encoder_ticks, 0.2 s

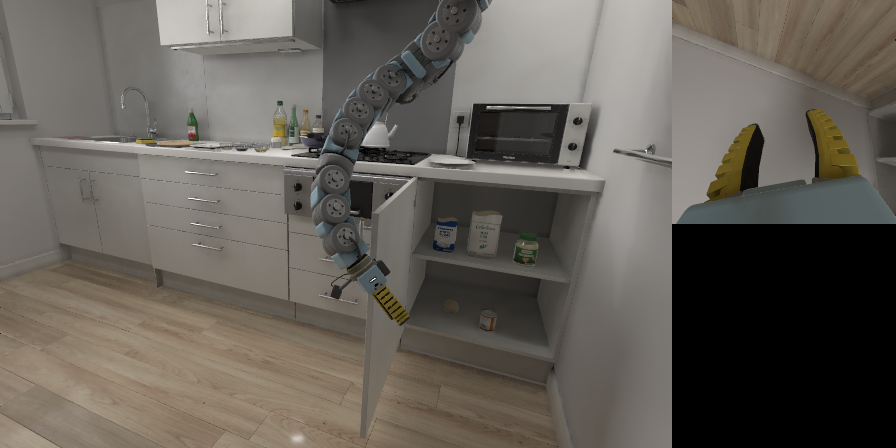R joints 35 -16 25 9 -5 18 15, -95 -263 485, 59 -31 -74, 3 93 -37, 58. Torso joints 491. Base. Camera -340 -959 920, 13 95 -29, 99 -13 2
2451,1871,2338,2154,1988,2258,2218,58,491,0,0,2048

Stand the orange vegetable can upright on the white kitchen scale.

2413,1870,2347,2176,1965,2231,2226,66,491,0,0,2048
